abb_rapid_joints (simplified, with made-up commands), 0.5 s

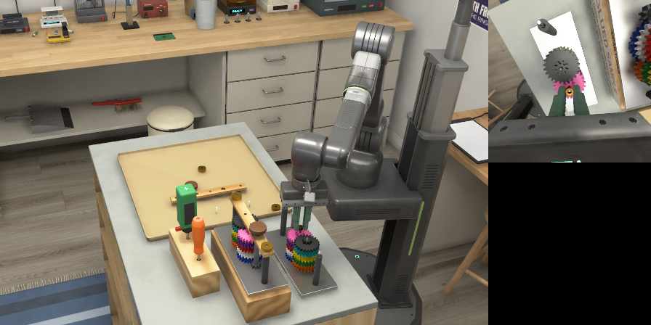R joints -63 37 70 1 73 -27, 342 458 121, 0 1 -100, 100 -2 0, 12. Torso joints 393. Base. Camera 657 1629 1084, -12 -83 -55, -99 12 3
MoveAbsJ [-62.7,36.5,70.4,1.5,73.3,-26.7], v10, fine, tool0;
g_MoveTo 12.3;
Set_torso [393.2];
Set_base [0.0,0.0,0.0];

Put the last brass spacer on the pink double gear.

MoveAbsJ [-62.7,37.0,71.3,1.5,72.0,-26.7], v20, fine, tool0;
g_MoveTo 0.4;
Set_base [0.0,0.1,0.0];
